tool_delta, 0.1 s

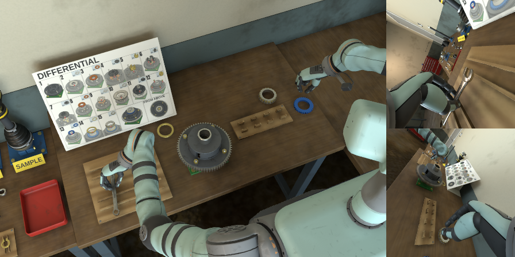R 346 976 741, 0 100 0, -97 0 23, 0, tips 12 30 105, 13 48 106, 5 37 63. L -276 1135 481, -5 94 -34, 96 14 23, 9, tips 13 -28 104, 18 -49 106, 3 -48 105. Base. Camera 1180, -1 85 52, 100 1 0

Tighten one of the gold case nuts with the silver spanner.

R500500500t500501500i500500500m500500500 L503493503499498494491t501492498i500506498m500501500 B500500500
